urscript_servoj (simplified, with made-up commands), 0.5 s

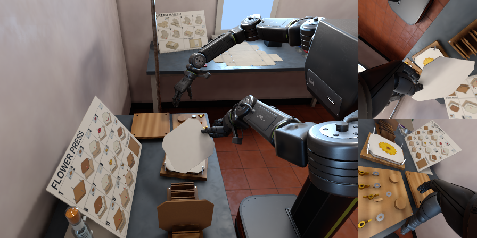R joints 70 67 -95 85 106 -32 -35, 534 -346 107, 0 0 -100, 77 64 0, 81, tips 13 -11 103, 20 89 104, 6 89 105, -8 34 56, -18 33 50. L joints 94 37 -115 123 42 -40 -67, 484 15 217, 88 -32 -36, 47 43 77, 0, tips 12 -36 104, 19 -44 105, 8 -44 105, -9 -36 47, -18 -35 43. Torso joints 764. Base. Camera 596 610 736, -3 -79 -61, -100 4 0
right: servoj([1.2156, 1.1634, -1.6652, 1.4847, 1.8466, -0.5568, -0.6129])
right: rq_move(0)
right: set_thumb([0.013, -0.011, 0.103])
right: set_index([0.020, 0.089, 0.104])
right: set_middle([0.006, 0.089, 0.105])
right: set_ring([-0.008, 0.034, 0.056])
right: set_little([-0.018, 0.033, 0.050])
left: servoj([1.6437, 0.6402, -2.0101, 2.1510, 0.7365, -0.7029, -1.1755])
left: rq_move(255)
left: set_thumb([0.012, -0.036, 0.104])
left: set_index([0.019, -0.044, 0.105])
left: set_middle([0.008, -0.044, 0.105])
left: set_ring([-0.009, -0.036, 0.047])
left: set_little([-0.018, -0.035, 0.043])
set_torso([0.764])
set_base([0.000, 0.000, 0.0000])

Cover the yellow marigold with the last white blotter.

right: servoj([1.2179, 1.1645, -1.6654, 1.4872, 1.8452, -0.5584, -0.6101])
right: set_middle([0.006, 0.090, 0.105])
right: set_ring([-0.008, 0.034, 0.055])
left: servoj([1.4685, 0.3860, -2.1859, 1.9784, 0.2730, -0.7440, -1.3683])
left: set_thumb([0.014, -0.054, 0.095])
left: set_index([0.018, -0.035, 0.101])
left: set_middle([0.005, -0.035, 0.100])
left: set_ring([-0.009, -0.037, 0.047])
left: set_little([-0.018, -0.034, 0.043])
set_torso([0.763])
set_base([0.000, 0.000, 0.0001])
